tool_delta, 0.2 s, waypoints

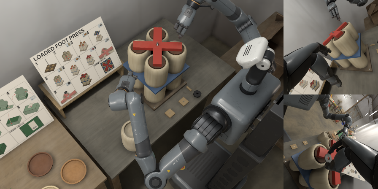R 195 1001 1000, -26 96 6, -44 -7 -89, 17, tips 17 22 124, 25 67 125, 6 44 69, -13 41 61. L -49 1082 720, 2 94 35, -19 35 -92, 96, tips 17 13 122, 29 -106 123, 6 -107 124, -13 -40 66. Base. Camera 1399, 0 84 53, 100 0 0

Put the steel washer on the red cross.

R475524493499500500485t501505499i500495499m500500500r500500500 L500500500500500500500t500500500i500500500m500500500r500500500 B500500500
